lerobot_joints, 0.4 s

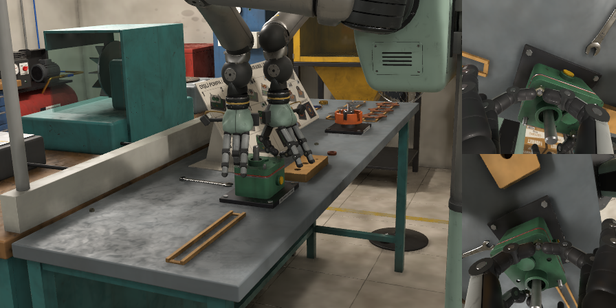R joints 93 26 -111 121 -72 -9 23, 395 -98 95, 1 0 -100, -94 34 -1, 7, tips 0 -14 129, 23 90 139, 0 11 130, -23 88 140. L joints 101 6 -120 100 -60 5 -71, 466 1 96, 1 0 -100, 29 -96 0, 7, tips 0 14 129, 23 -88 140, 0 -11 130, -23 -86 141. Torso joints 831. Base. Camera -183 1358 511, 43 -87 -25, -90 -44 -4
{"right_j1.pos": 92.5, "right_j2.pos": 26.0, "right_j3.pos": -111.1, "right_j4.pos": 120.8, "right_j5.pos": -71.9, "right_j6.pos": -8.8, "right_j7.pos": 22.9, "right_grip.pos": 6, "right_thumb_x.pos": 0.0, "right_thumb_y.pos": -13.8, "right_thumb_z.pos": 128.8, "right_index_x.pos": 23.0, "right_index_y.pos": 90.2, "right_index_z.pos": 139.1, "right_middle_x.pos": 0.0, "right_middle_y.pos": 11.0, "right_middle_z.pos": 129.8, "right_ring_x.pos": -23.0, "right_ring_y.pos": 88.4, "right_ring_z.pos": 139.7, "left_j1.pos": 100.6, "left_j2.pos": 6.2, "left_j3.pos": -120.0, "left_j4.pos": 99.6, "left_j5.pos": -59.8, "left_j6.pos": 5.0, "left_j7.pos": -71.1, "left_grip.pos": 6, "left_thumb_x.pos": 0.0, "left_thumb_y.pos": 14.0, "left_thumb_z.pos": 128.6, "left_index_x.pos": 23.0, "left_index_y.pos": -88.4, "left_index_z.pos": 140.1, "left_middle_x.pos": 0.0, "left_middle_y.pos": -10.8, "left_middle_z.pos": 130.1, "left_ring_x.pos": -23.0, "left_ring_y.pos": -85.9, "left_ring_z.pos": 141.0, "t1.pos": 831.2, "forward.pos": 0.0, "left.pos": 0.0, "turn_left.pos": 0.0}

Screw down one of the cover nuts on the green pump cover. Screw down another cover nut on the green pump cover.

{"right_j1.pos": 92.9, "right_j2.pos": 26.0, "right_j3.pos": -111.7, "right_j4.pos": 121.0, "right_j5.pos": -71.3, "right_j6.pos": -8.8, "right_j7.pos": 14.1, "right_grip.pos": 6, "right_thumb_x.pos": 0.0, "right_thumb_y.pos": -14.8, "right_thumb_z.pos": 128.8, "right_index_x.pos": 23.0, "right_index_y.pos": 90.8, "right_index_z.pos": 138.5, "right_middle_x.pos": 0.0, "right_middle_y.pos": 12.0, "right_middle_z.pos": 129.8, "right_ring_x.pos": -23.0, "right_ring_y.pos": 88.9, "right_ring_z.pos": 139.2, "left_j1.pos": 99.5, "left_j2.pos": 6.7, "left_j3.pos": -118.6, "left_j4.pos": 99.4, "left_j5.pos": -61.5, "left_j6.pos": 4.2, "left_j7.pos": -62.6, "left_grip.pos": 6, "left_thumb_x.pos": 0.0, "left_thumb_y.pos": 15.0, "left_thumb_z.pos": 128.7, "left_index_x.pos": 23.0, "left_index_y.pos": -90.6, "left_index_z.pos": 139.0, "left_middle_x.pos": 0.0, "left_middle_y.pos": -11.7, "left_middle_z.pos": 130.2, "left_ring_x.pos": -23.0, "left_ring_y.pos": -87.1, "left_ring_z.pos": 140.1, "t1.pos": 831.1, "forward.pos": 0.0, "left.pos": 0.2, "turn_left.pos": 0.0}
